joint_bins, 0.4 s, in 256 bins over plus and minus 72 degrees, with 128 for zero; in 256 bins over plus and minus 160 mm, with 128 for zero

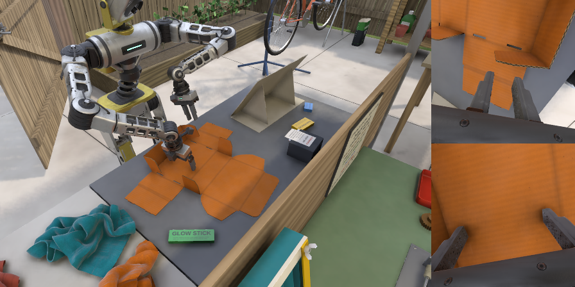R joints 78 30 -109 87 92 -54 -45, 441 -86 817, -4 25 -97, 98 18 0, 108. L joints 90 27 -110 129 59 -83 27, 343 82 917, 33 6 -94, -93 -16 -34, 27. Torso joints 449. Base. Camera 1126 -660 1659, -50 58 -64, 75 66 0

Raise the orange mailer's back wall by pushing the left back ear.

128 128 128 128 128 128 128 250 131 133 138 98 156 135 91 224 128 128 128 128
